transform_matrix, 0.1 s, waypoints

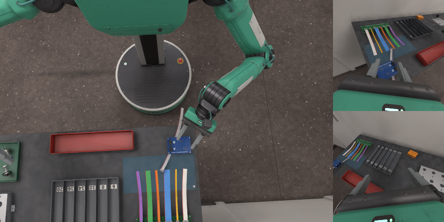R 604 -443 1115, 62 41 -67, 57 -82 2, 110. L 537 147 965, 66 -47 -59, -57 -82 1, 50. Camera 559 76 1729, -18 0 -98, 5 100 0
right matrix: 0.547 0.567 0.616 0.604 0.394 -0.824 0.408 -0.443 0.739 0.019 -0.674 1.115; gripper: 0.110
left matrix: 0.490 -0.569 0.661 0.537 -0.326 -0.823 -0.466 0.147 0.809 0.013 -0.588 0.965; gripper: 0.050

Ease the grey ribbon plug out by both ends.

right matrix: 0.548 0.565 0.617 0.605 0.394 -0.825 0.405 -0.472 0.738 0.021 -0.674 1.114
left matrix: 0.489 -0.568 0.662 0.557 -0.324 -0.823 -0.467 0.113 0.810 0.013 -0.587 0.937
